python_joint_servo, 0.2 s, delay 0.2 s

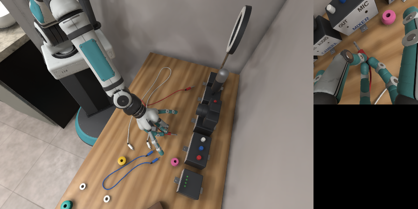R joints -14 34 114 109 18 50, 655 222 73, 51 42 -75, -58 -47 -66, 7, tips 0 -9 144, 98 -32 141, 9 8 146, -10 9 146, -98 -32 141. Torso joints 661. Camera 868 65 719, -46 27 -85, 51 86 -1
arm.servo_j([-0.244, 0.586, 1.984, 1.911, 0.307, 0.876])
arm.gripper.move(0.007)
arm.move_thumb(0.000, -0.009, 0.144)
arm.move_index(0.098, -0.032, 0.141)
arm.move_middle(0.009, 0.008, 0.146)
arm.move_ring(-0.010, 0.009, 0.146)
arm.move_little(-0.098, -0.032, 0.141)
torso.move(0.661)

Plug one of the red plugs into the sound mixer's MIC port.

arm.servo_j([-0.227, 0.698, 1.839, 2.060, 0.224, 0.837])
arm.gripper.move(0.000)
arm.move_index(0.098, -0.032, 0.140)
arm.move_middle(0.005, 0.007, 0.145)
arm.move_ring(-0.006, 0.008, 0.145)
